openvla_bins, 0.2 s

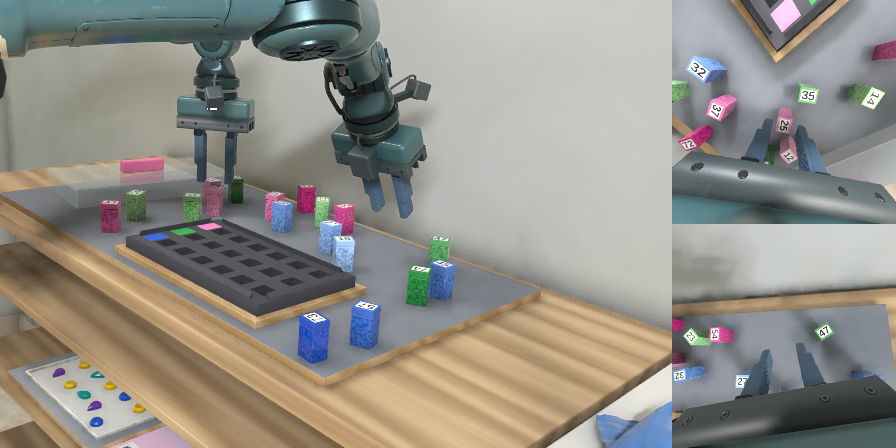R 75 -27 1017, 22 75 63, 81 22 -54, 34. L -189 -77 1186, -6 96 29, -99 -9 10, 33. Base. Camera 358, 6 -96 -29

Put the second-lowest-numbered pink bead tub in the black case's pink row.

128 128 128 128 128 128 78 128 133 131 128 128 128 76 128 128 128
